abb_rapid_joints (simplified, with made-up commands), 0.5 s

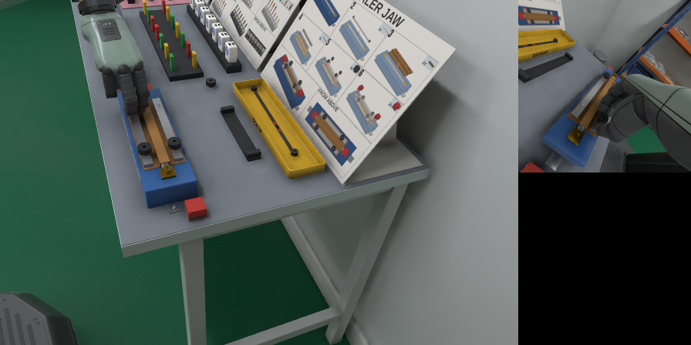R joints -19 15 79 -36 -106 105, 553 37 877, 0 0 -100, -4 -100 0, 24, tips 18 35 148, 31 78 150, 7 78 149, -13 52 68. Torso joints 789. Base. Camera 375 -690 1361, 42 61 -68, 86 -51 7
MoveAbsJ [-19.2,15.2,78.7,-35.5,-106.2,105.3], v10, fine, tool0;
g_MoveTo 24.0;
Set_thumb [18.1,34.6,148.3];
Set_index [31.3,77.7,149.7];
Set_middle [7.5,77.8,149.0];
Set_ring [-13.4,52.2,67.7];
Set_torso [788.6];
Set_base [0.0,0.0,0.0];

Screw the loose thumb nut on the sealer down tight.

MoveAbsJ [-16.9,1.1,96.7,-33.3,-80.9,64.1], v150, fine, tool0;
g_MoveTo 25.3;
Set_thumb [18.2,34.4,148.3];
Set_index [30.3,78.7,149.6];
Set_middle [8.5,78.4,149.4];
Set_ring [-13.3,49.6,77.7];
Set_base [-0.1,0.0,0.0];
